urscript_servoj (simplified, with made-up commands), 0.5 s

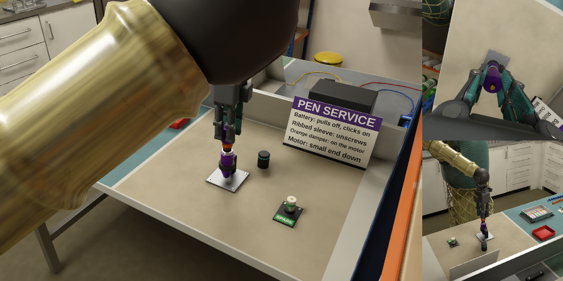R joints 130 31 37 88 -51 -67 -67, 832 -260 164, -1 1 -100, 99 15 -1, 30. Torso joints 604. Base. Camera 193 -623 632, 69 45 -56, 55 -84 1
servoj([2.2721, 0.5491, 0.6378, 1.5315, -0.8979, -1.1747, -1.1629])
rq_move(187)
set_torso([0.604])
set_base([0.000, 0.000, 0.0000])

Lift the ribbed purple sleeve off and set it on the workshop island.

servoj([2.3906, 0.3861, 0.4823, 1.5943, -0.6856, -1.0671, -0.2437])
rq_move(197)
set_torso([0.603])
set_base([0.000, 0.000, -0.0001])
